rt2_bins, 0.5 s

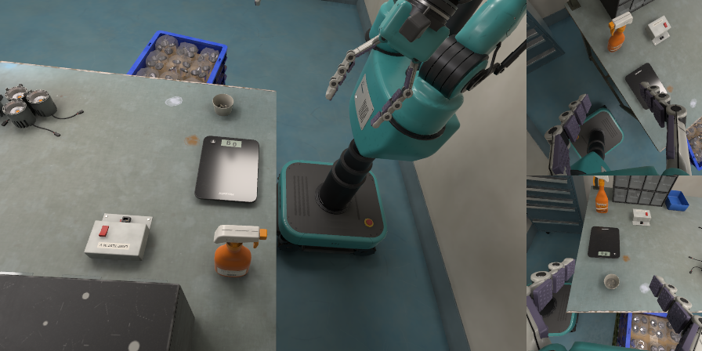R 564 -15 322, 6 76 -65, 99 -14 -7, 116. L 319 399 385, 34 26 -90, 90 -36 23, 83. Camera 514 799 742, -8 -55 -83, -99 -2 12

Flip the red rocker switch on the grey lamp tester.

0 128 129 128 128 128 128 0 209 140 100 127 118 126 182
